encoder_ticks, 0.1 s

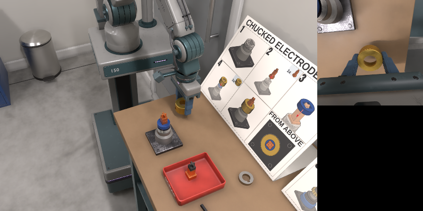R joints -7 27 6 111 -4 42 -80, 519 96 46, 0 0 -100, -100 -9 0, 52. Torso joints 529. Base. Camera 1122 -184 712, -67 22 -71, 31 95 -1
1970,2351,2118,3310,2001,2531,1140,52,529,0,0,2048

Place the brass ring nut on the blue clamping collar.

1987,2305,2133,3276,2005,2613,1103,37,529,0,0,2048
